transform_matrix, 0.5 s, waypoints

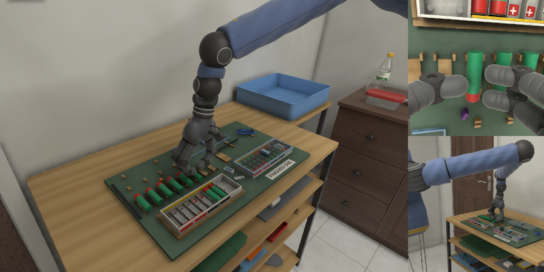R 747 -107 42, 0 20 -98, 4 98 20, 16, tips 0 -20 159, 15 18 160, -15 19 160. Base. Camera 288 308 520, 61 -61 -50, -70 -71 1
matrix: -0.999 0.037 0.003 0.747 0.037 0.978 0.205 -0.107 0.004 0.205 -0.979 0.042; gripper: 0.016; thumb: 0.000 -0.020 0.159; index: 0.015 0.018 0.160; middle: -0.015 0.019 0.160
base: 0.000 0.000 0.000

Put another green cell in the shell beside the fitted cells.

matrix: -0.999 0.038 0.005 0.747 0.038 0.978 0.205 -0.108 0.003 0.205 -0.979 0.028; thumb: 0.000 -0.019 0.159; index: 0.015 0.019 0.160; middle: -0.015 0.018 0.160
